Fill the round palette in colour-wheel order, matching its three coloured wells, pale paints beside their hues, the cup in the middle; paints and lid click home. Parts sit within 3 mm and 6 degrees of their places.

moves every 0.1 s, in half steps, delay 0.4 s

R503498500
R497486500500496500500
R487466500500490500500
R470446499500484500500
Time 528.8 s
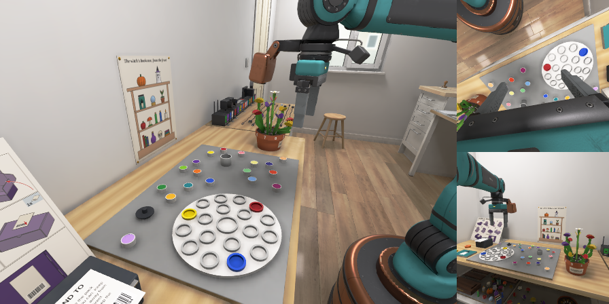C525 R546531372500600500449500414110

R452432500500482500500
R432428500500482500500
R416432500500482500500
R406440500500482500500
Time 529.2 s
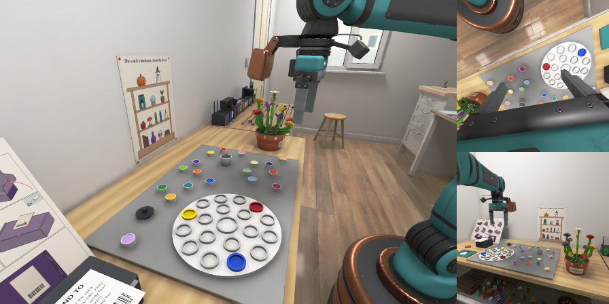C525 R544528372500600500452500412110

R402448499500482500500
R397454498500482500500
R394460498499482502500
R399468499499482502500
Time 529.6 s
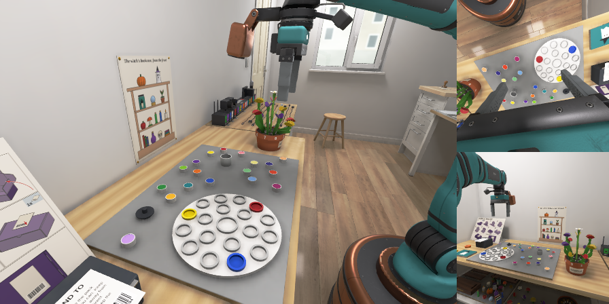C525 R531515372500600500462500407110

R406474500500482500500
R424480499500482500500
R442484500500482500500
R466490501499486502500
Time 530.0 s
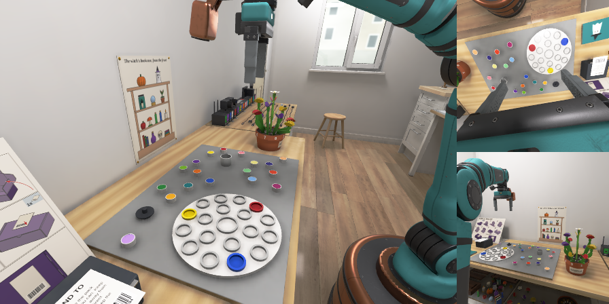C525 R512508371500600500473500404110

hold
R499496502500496500500
hold
hold
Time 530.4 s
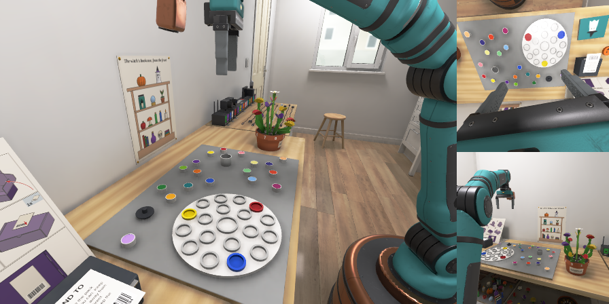C525 R499505371500600500484500401110

hold
hold
hold
R506494502
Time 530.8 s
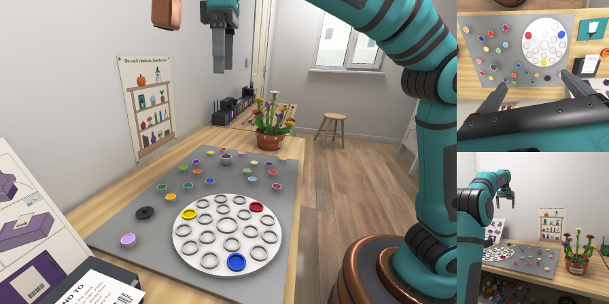C525 R497504371500600500487500401110

hold
hold
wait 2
R504510521500500500460
R503524545500498500460
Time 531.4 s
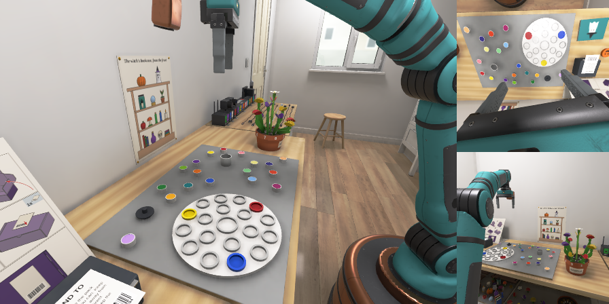C525 R498504371500600500487500401110

R502542578499496502460
R503552596499496502460
R503560609502496501500
R504564612502496501500
R501568612502496501500
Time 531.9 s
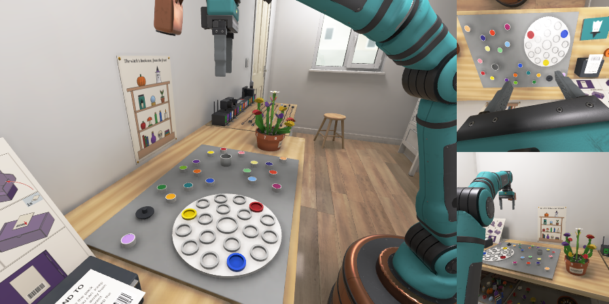C525 R497507376501600500488500401076

R502570614500496500500
R502570614500496500500
R502572614500496500500
R502574611502496501500
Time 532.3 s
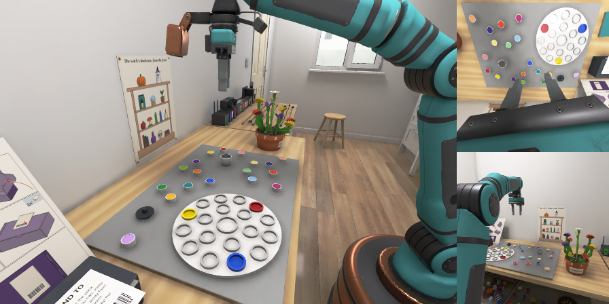C525 R497519395500600500490500400046

R500576610502496501500
R502578608502496501500
R502580608500496500500
R502584604500496500500
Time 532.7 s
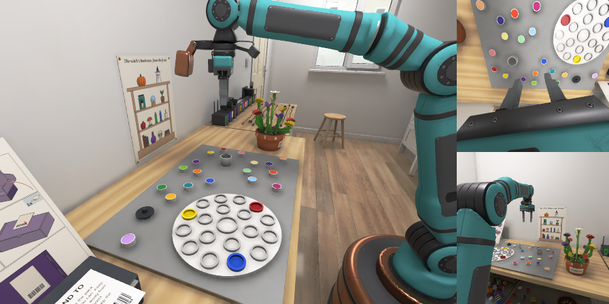C525 R497532416500600499493499400046

R501586602500496500500
R502588598502496501500
R501592595502496501500
R501598590502496501500
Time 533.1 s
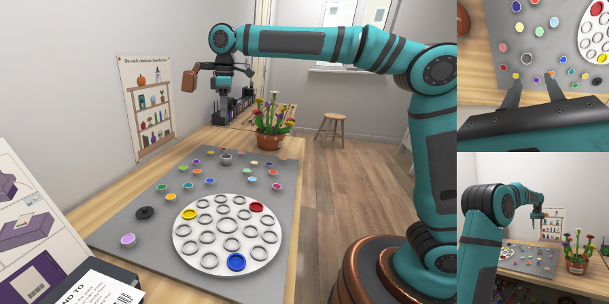C525 R497547435500600499495499400046

R500602584500496500500
R501598570500496500500
R503590558502496501500
R503572538502496501500
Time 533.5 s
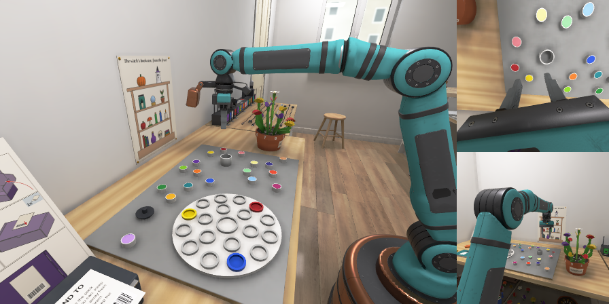C525 R497564453500600499498499400046

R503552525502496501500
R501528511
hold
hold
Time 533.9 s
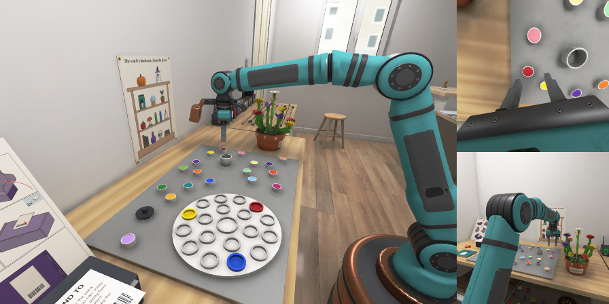C525 R496582465500600499500499400046

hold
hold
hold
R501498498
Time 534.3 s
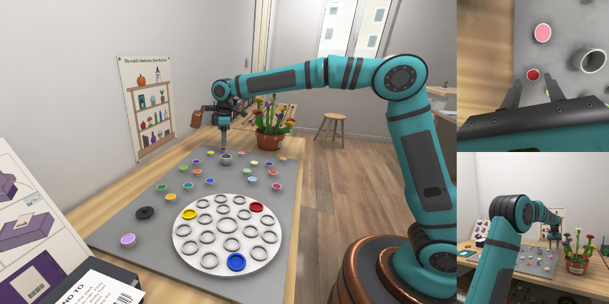C525 R496587467500600500502500400046

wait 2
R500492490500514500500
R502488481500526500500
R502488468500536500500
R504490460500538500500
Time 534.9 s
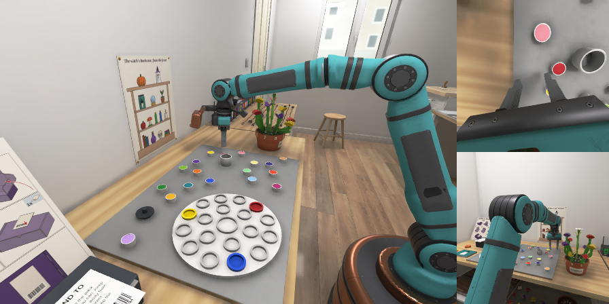C525 R496587467500600500502500400046

R503496451500538500500
R504500447500538500500
R503506451500538500500
R502512461500538500500
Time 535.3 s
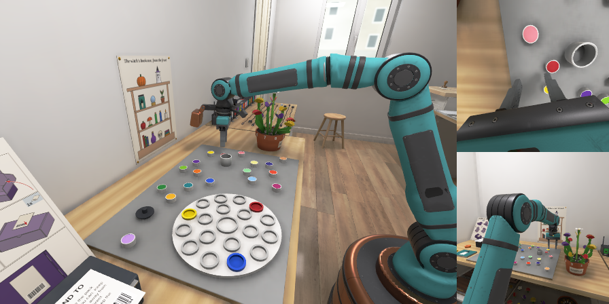C525 R496586464500600500486500401046

R503516474500538500500
R503518487500536500500
R502522494500524500500
R503528500
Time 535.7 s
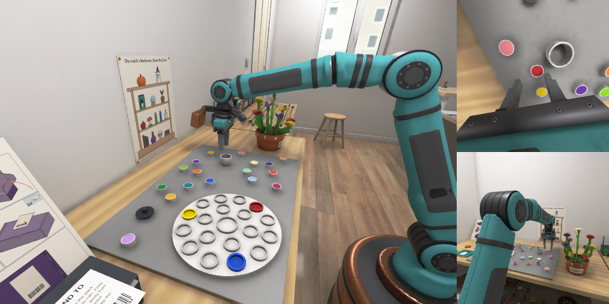C525 R497586455500600500462500407046

R503530500
R503524500
R503512500
hold
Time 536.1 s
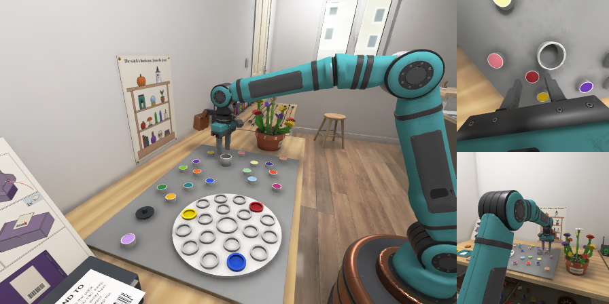C525 R497590452500600500445500416046

hold
R502498501
hold
hold
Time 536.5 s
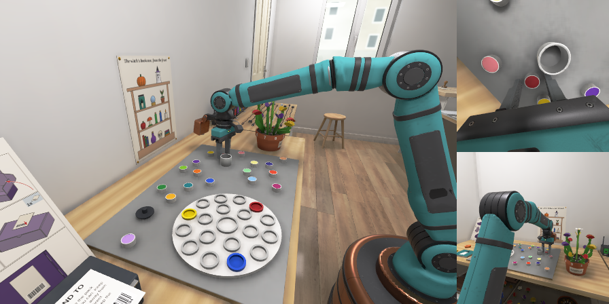C525 R497595452500600500445500416046

hold
R503496500500500500460
R501496498500500500460
R501496498500500500460
R501498498500500500490
R502488501500500500490
R502468501500500500490
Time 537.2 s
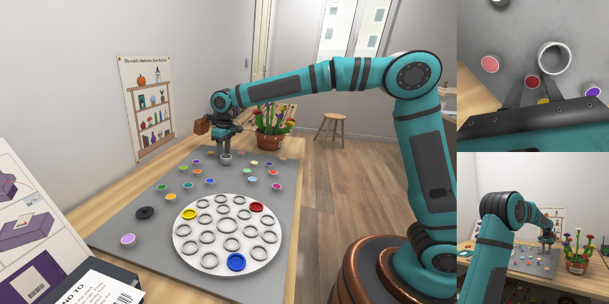C525 R497595452500600500445500416032

R502442497500502500500
R507418488500506500500
R513416464500508500500
R523434432500510500500
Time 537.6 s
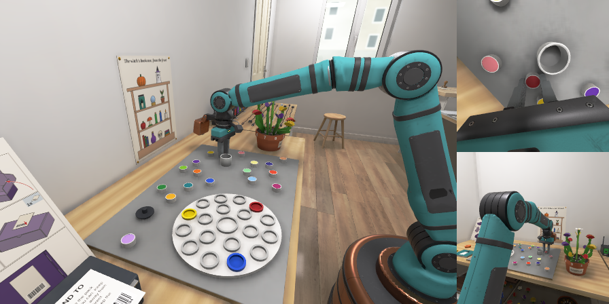C525 R496594452500600500445500416028

R531460402500510500500
R536482386500510500500
R537492382499510502500
R538498380499508502500
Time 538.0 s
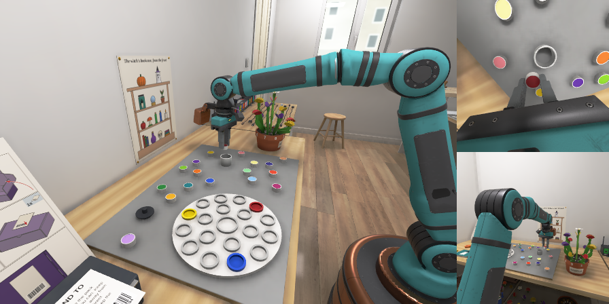C525 R498581449500600500442500418028

R538498380499508502500
R538496380500510500500
R537496382498510499500
R537498382498510499500
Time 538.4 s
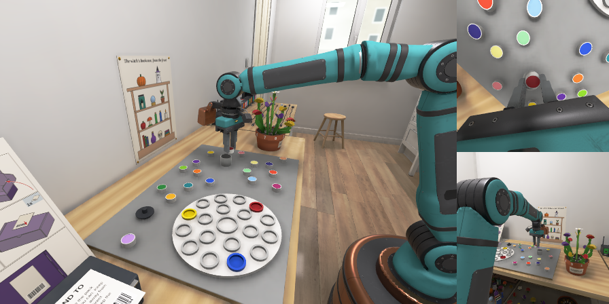C525 R504578428500600500437500422028

R539498383498510499500
R539498383500510500500
R540496381499508502500
R537496382499508502500
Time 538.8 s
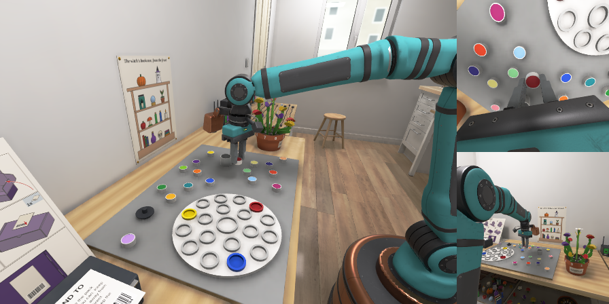C525 R510578407500600501433500426028

R535506390497510500500
R529526408498510499500
R521542438498510499500
R512544466500510500500
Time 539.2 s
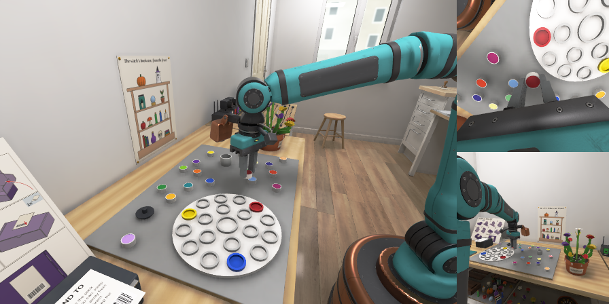C525 R517578385500600501429500430028

R507534488
R502516497499504502500
R503504500
hold
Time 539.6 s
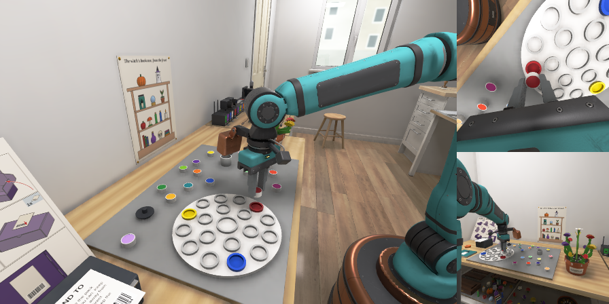C525 R521583370500600500424501435028

hold
hold
hold
R503498502
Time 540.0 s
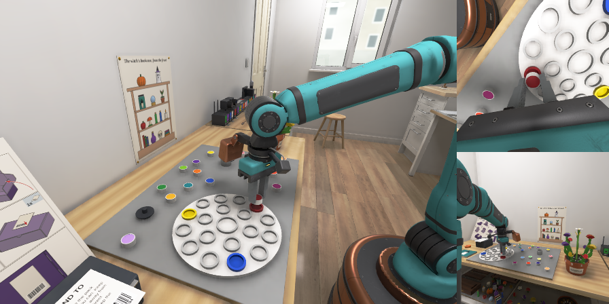C525 R521587369500600500423500437028

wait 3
R502508501
R502520501
R502530501
R503530500
R503532500
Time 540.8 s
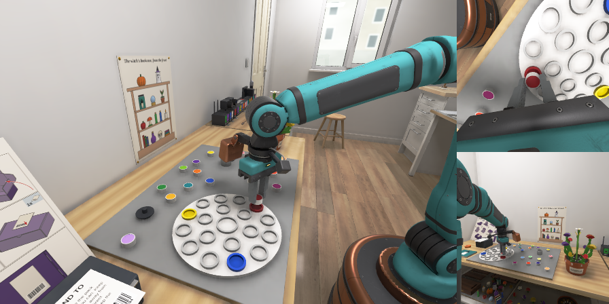C525 R521587369500600500423500437028

R502536501
R502534501
R502530501
R502514501
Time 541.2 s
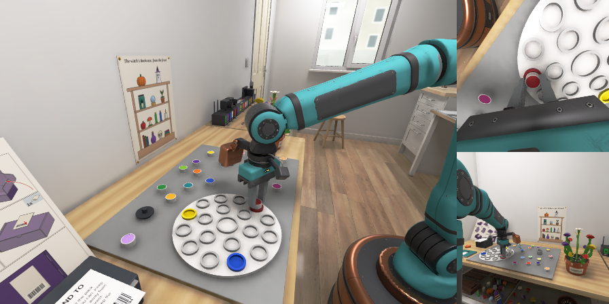C525 R521592369500600500423500436028

R502502501
R502498501
hold
hold
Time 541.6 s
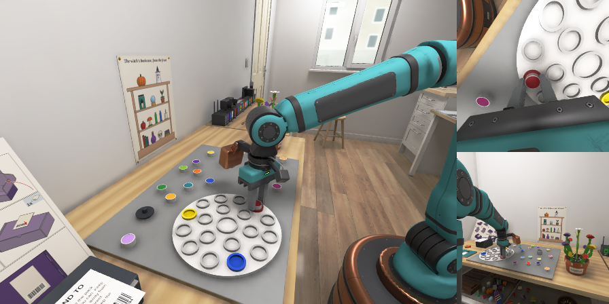C525 R521593369499600500423499437028

R502496501501500498518
hold
hold
R504492501
R504476501
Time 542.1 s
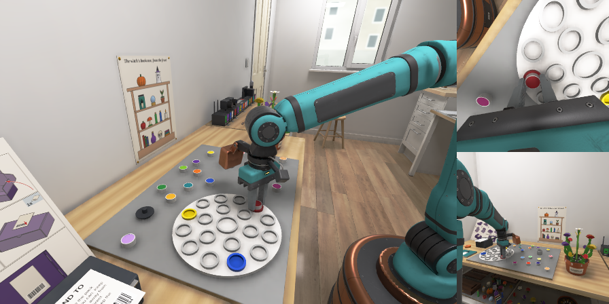C525 R521593369499600500423499437028

R506462505
R515458530499506502500
R529464561500512500500
R541476591500516500500
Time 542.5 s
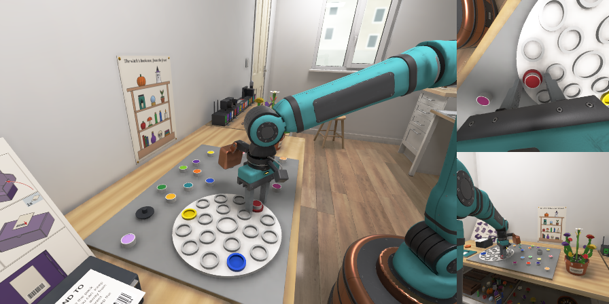C525 R521593369500600500423500437046

R548486604500516500500
R552494609500514500500
R552496609500514500500
R550498611500516500500
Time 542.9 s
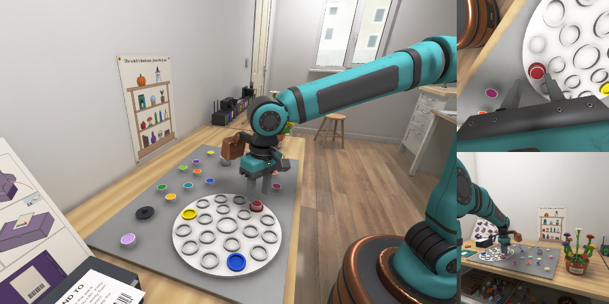C525 R523587374500600500421500439046

R549500610502516501500
R547500603503516500500
R544502590503516500500
R534506570501516498500
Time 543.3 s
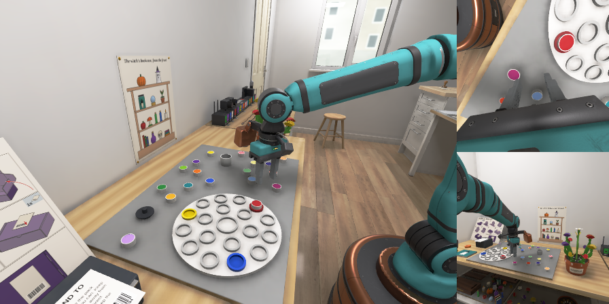C525 R532585393500600499415500447046

R524508550500514500500
R513508525500510500500
hold
R503498502
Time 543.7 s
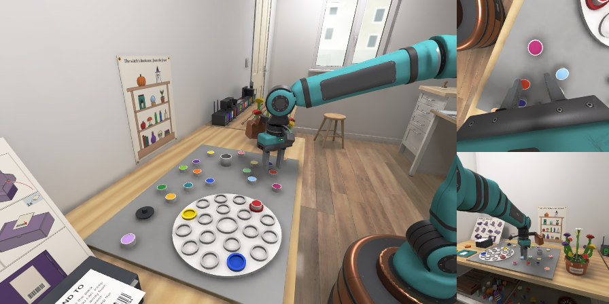C525 R540586411500600500410500456046

hold
hold
R501520498
R501540498
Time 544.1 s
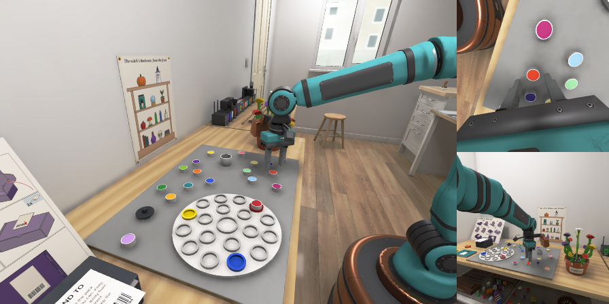C525 R543587417500600499407500462046

R500546500
R500532500
hold
hold
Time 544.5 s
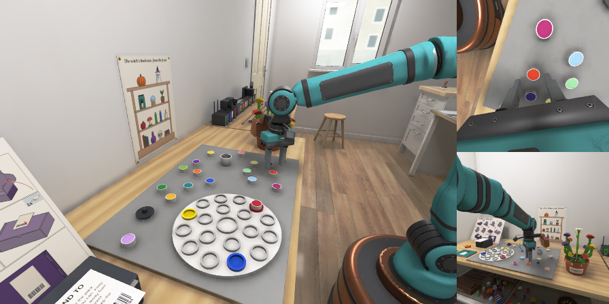C525 R543588418500600499407500462046

hold
R502498501502500501460
R502498501502500501460
R503498500500500500464
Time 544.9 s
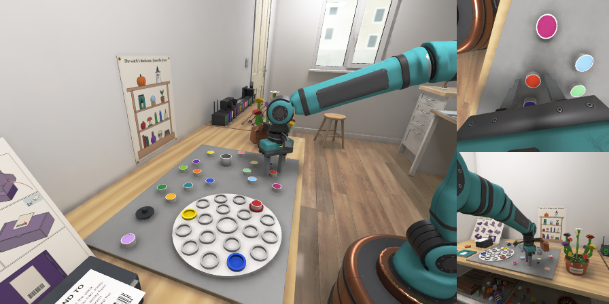C525 R543595418500600499407500462046

hold
R501494498
R501478498
R498460496
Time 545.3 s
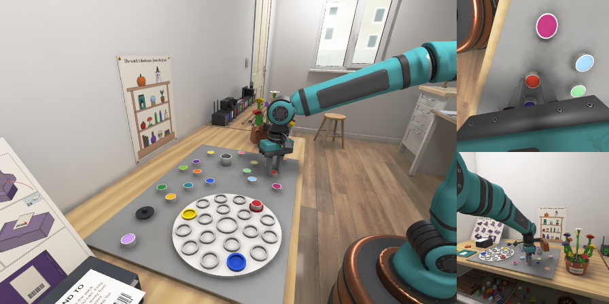C525 R543595418500600500407500462028

R484448478500506500500
R466448456500512500500
R445460431500516500500
R433476414500516500500
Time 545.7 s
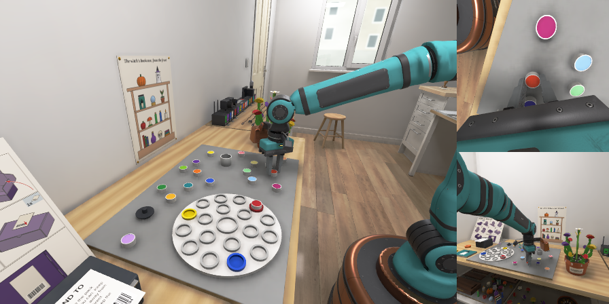C525 R543593417500600500407500462028

R426488406500514500500
R426494404500514500500
R426498404499516502500
R426500406499516502500
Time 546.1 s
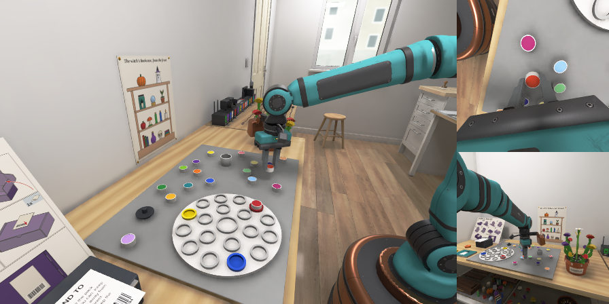C525 R536585409500600500405500469028

R431502413499516502500
R439504422499516502500
R454510441499516502500
R470512461499514502500
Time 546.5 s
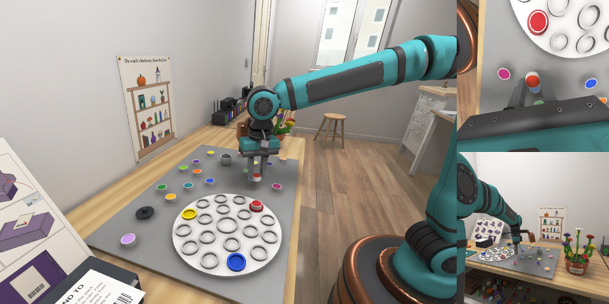C525 R522584392500600501402500478028

R485508480500510500500
hold
R501498498
hold
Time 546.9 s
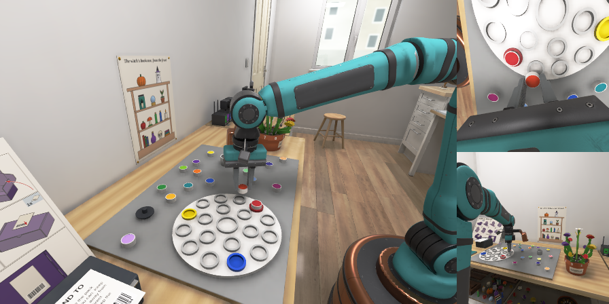C525 R511586378500600501401500488028

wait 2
R503510502
R503522502
R503528502
R503528502
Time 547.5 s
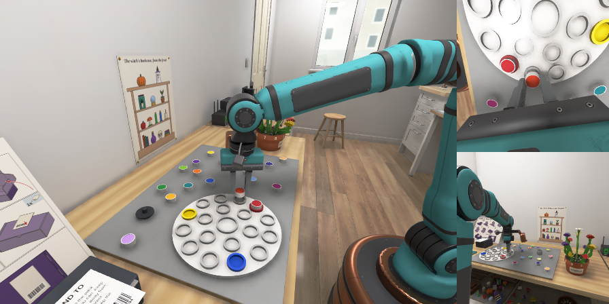C525 R510587377500600501400500491028

R504532501
R504534501
R503534500
R503532500
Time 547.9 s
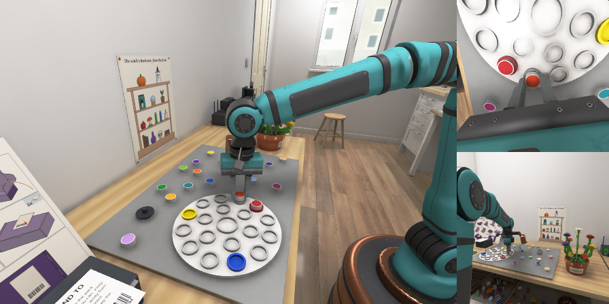C525 R510591377500600501400500491028

R503516500
R503502500
R503498500498500499500
hold
